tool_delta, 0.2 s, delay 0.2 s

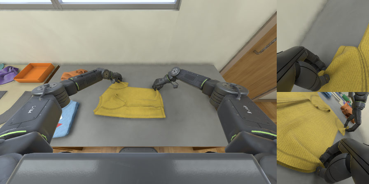R 147 593 446, -6 100 1, -100 -6 6, 2, tips 14 36 102, 18 49 105, 3 51 104, -11 47 102, -23 48 91. L -164 593 527, 3 100 3, -59 4 -81, 1, tips 13 -36 102, 17 -51 105, 3 -49 104, -10 -46 103, -24 -48 92. Base. Head 0 54. Camera 1385, 0 82 58, 100 0 0

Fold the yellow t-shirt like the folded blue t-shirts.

R501500499500500500498t500507498i499494499m500497499r500499500l500499500 L500500497500500500499t501493497i500507498m500503499r500500500l500501500 B500500500
